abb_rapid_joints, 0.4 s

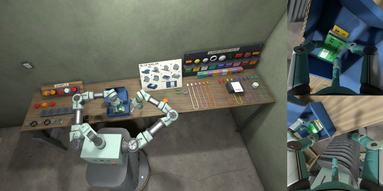R joints 99 56 -73 119 -96 103 -2, 402 -177 991, 0 42 -91, -80 -55 -25, 96, tips 0 -56 147, 48 28 146, -48 28 147. L joints 104 13 -96 97 -109 103 117, 461 -1 903, -1 0 -100, 39 92 0, 59, tips 0 37 146, 36 -21 146, -30 -14 145. Torso joints 245. Base. Camera -275 -429 2238, 54 11 -83, 5 -99 -10
T_ROB_R: MoveAbsJ [98.6,55.8,-73.2,118.7,-96.1,103.0,-2.2], vmax, fine, tool0;
T_ROB_R: g_MoveTo 95.5;
T_ROB_R: Set_thumb [0.0,-56.0,146.7];
T_ROB_R: Set_index [48.3,27.7,146.5];
T_ROB_R: Set_middle [-48.2,27.7,146.6];
T_ROB_L: MoveAbsJ [104.3,13.2,-96.3,96.9,-108.6,103.3,117.0], vmax, fine, tool0;
T_ROB_L: g_MoveTo 58.7;
T_ROB_L: Set_thumb [0.0,37.4,145.6];
T_ROB_L: Set_index [36.0,-21.4,146.3];
T_ROB_L: Set_middle [-29.9,-13.5,145.2];
Set_torso [245.1];
Set_base [0.0,0.0,0.0];

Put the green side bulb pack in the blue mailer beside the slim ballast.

T_ROB_R: MoveAbsJ [98.5,55.9,-73.2,118.7,-96.1,103.0,-2.3], vmax, fine, tool0;
T_ROB_R: g_MoveTo 95.9;
T_ROB_R: Set_thumb [0.0,-56.3,146.7];
T_ROB_R: Set_index [47.8,27.5,146.4];
T_ROB_R: Set_middle [-48.5,27.9,146.6];
T_ROB_L: MoveAbsJ [103.6,13.3,-96.5,97.2,-109.1,102.7,117.5], vmax, fine, tool0;
T_ROB_L: g_MoveTo 43.9;
T_ROB_L: Set_thumb [0.0,31.9,144.3];
T_ROB_L: Set_index [21.7,-12.8,143.3];
T_ROB_L: Set_middle [-21.8,-14.3,143.8];
Set_base [0.0,0.1,0.0];
